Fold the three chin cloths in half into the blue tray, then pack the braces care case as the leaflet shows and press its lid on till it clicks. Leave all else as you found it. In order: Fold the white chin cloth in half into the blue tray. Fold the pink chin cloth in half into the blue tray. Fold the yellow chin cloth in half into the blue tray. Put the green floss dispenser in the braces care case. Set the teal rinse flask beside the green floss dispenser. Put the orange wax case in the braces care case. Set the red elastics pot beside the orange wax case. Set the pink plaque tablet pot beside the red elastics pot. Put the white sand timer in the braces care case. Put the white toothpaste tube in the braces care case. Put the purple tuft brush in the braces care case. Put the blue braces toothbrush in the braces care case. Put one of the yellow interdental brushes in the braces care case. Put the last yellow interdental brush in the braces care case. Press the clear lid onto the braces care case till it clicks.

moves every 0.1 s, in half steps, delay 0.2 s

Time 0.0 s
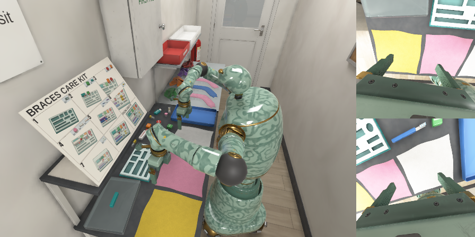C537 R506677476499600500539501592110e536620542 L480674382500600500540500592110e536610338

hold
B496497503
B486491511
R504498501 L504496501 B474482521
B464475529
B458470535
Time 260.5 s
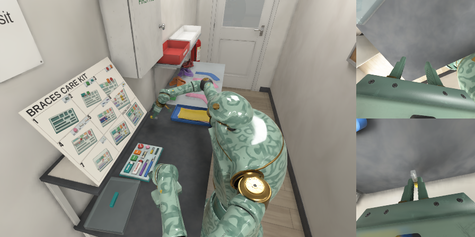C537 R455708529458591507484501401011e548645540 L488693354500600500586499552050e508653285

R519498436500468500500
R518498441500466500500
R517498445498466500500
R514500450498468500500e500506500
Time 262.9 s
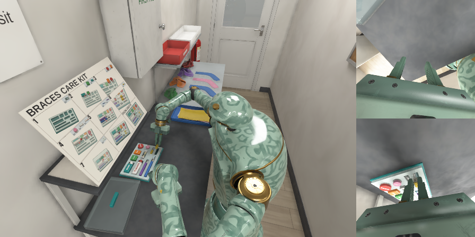C537 R466710459487591460595499469011e522660532 L488693354500600500586500552050e508653285

R497508488
hold
hold
hold
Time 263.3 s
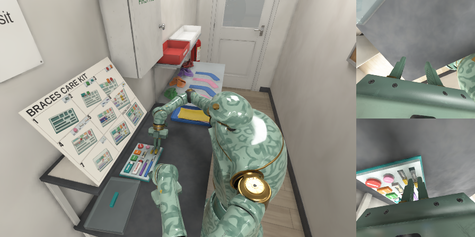C537 R465712454490591459597499475011e519662531 L488693354500600500586500552050e508653285

R500500502
R499502504
R499504504500498500500
R500506502
R500506500
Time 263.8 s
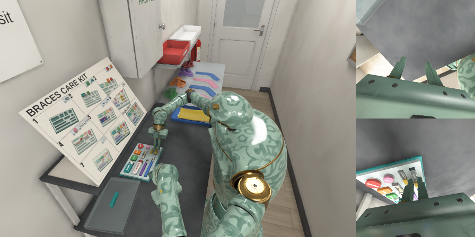C537 R465713455490591459597500475011e519662531 L488693354500600500586499552050e508653285

R500504500
R502504502
R502504502
R500506500
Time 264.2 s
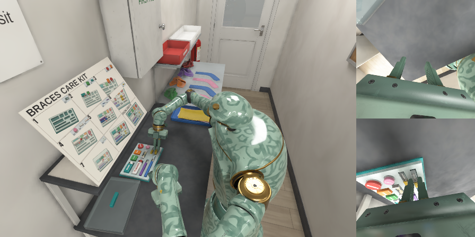C537 R465714455490591459597500476011e520663531 L488693354500600500586499552050e508653285

R500508500
R502496500
hold
R500494500
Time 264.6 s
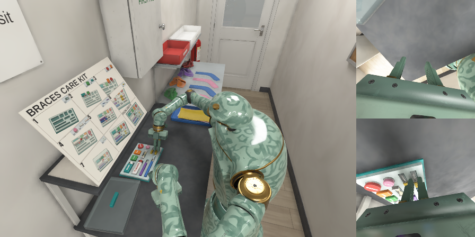C537 R465715455490591459597499475011e520663531 L488693354500600500586499552050e508653285

hold
hold
hold
hold
